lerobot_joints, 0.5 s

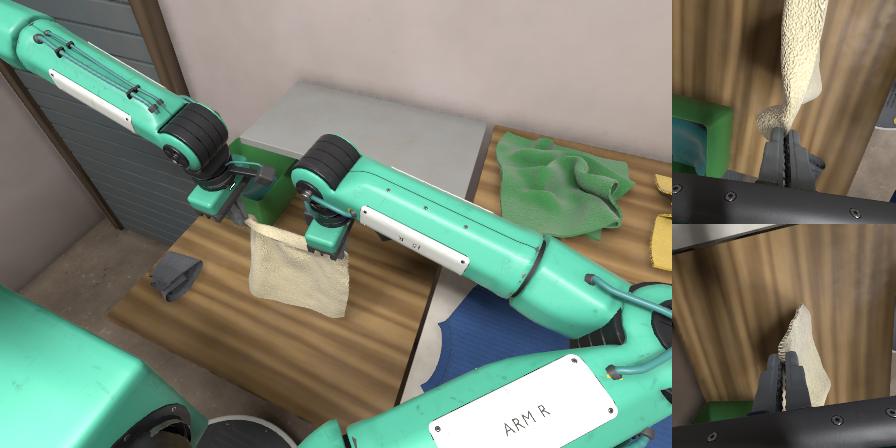R joints 96 48 -86 129 -91 93 -10, 466 -176 304, 17 -1 -99, -99 0 -17, 4. L joints 119 22 -110 120 100 -70 4, 461 29 303, 17 0 -99, -99 0 -17, 3. Torso joints 690. Base. Camera 119 -328 808, 60 27 -75, 41 -91 -1
{"right_j1.pos": 96.3, "right_j2.pos": 48.2, "right_j3.pos": -86.1, "right_j4.pos": 128.7, "right_j5.pos": -91.0, "right_j6.pos": 92.8, "right_j7.pos": -9.8, "right_grip.pos": 4, "left_j1.pos": 119.4, "left_j2.pos": 21.7, "left_j3.pos": -110.0, "left_j4.pos": 120.4, "left_j5.pos": 99.8, "left_j6.pos": -70.3, "left_j7.pos": 3.6, "left_grip.pos": 3, "t1.pos": 689.7, "forward.pos": 0.0, "left.pos": 0.0, "turn_left.pos": 0.0}

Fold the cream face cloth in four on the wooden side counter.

{"right_j1.pos": 96.4, "right_j2.pos": 48.2, "right_j3.pos": -86.1, "right_j4.pos": 128.8, "right_j5.pos": -91.1, "right_j6.pos": 92.8, "right_j7.pos": -9.8, "right_grip.pos": 0, "left_j1.pos": 119.5, "left_j2.pos": 21.7, "left_j3.pos": -110.0, "left_j4.pos": 120.5, "left_j5.pos": 99.8, "left_j6.pos": -70.3, "left_j7.pos": 3.7, "left_grip.pos": 1, "t1.pos": 689.7, "forward.pos": -0.2, "left.pos": -0.1, "turn_left.pos": 0.0}
